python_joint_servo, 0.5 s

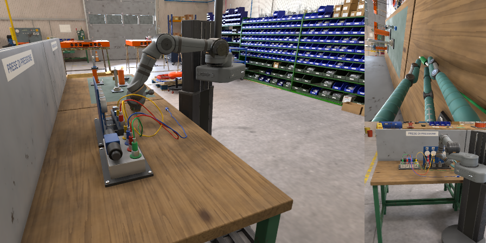R joints 71 47 77 76 -86 75 -22, -282 -378 22, -65 49 -57, 75 51 -41, 24. Torso joints 752. Base. Camera 718 -1232 432, -57 74 -36, 80 61 -1
arm.servo_j([1.236, 0.826, 1.337, 1.323, -1.494, 1.302, -0.375])
arm.gripper.move(0.024)
torso.move(0.752)
base.move(0.000, 0.000, 0.000)

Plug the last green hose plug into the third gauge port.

arm.servo_j([1.240, 0.821, 1.339, 1.319, -1.490, 1.305, -0.384])
arm.gripper.move(0.009)
